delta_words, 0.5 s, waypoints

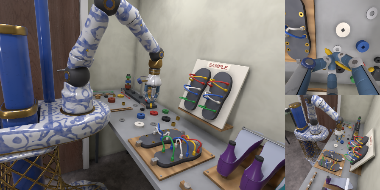R 74 282 824, 0 100 -1, -8 1 100, 0, tips 0 -2 144, 7 3 148, -7 3 148. Base. Camera 451, 3 29 96, 100 -9 0

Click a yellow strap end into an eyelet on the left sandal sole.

R right 91 down 3 near 84 tipaway 14 cw 12 tipright 1 open 57t500529476i457477451m543477451
